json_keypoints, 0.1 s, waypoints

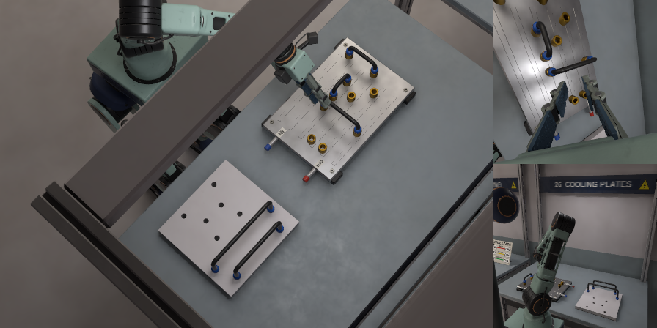R 476 179 125, 55 7 -83, 84 -6 54, 31. Base. Camera 931 -532 1982, -25 23 -94, 78 62 -6
{"arm": {"points": [410.3, 170.9, 225.5, 454.3, 180.5, 111.3, 497.4, 177.5, 139.3]}, "base": [0.0, 0.0, 0.000]}

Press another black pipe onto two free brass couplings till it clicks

{"arm": {"points": [431.4, 58.6, 236.1, 469.9, 63.2, 119.2, 517.3, 60.3, 147.9]}, "base": [0.3, 0.0, 0.000]}
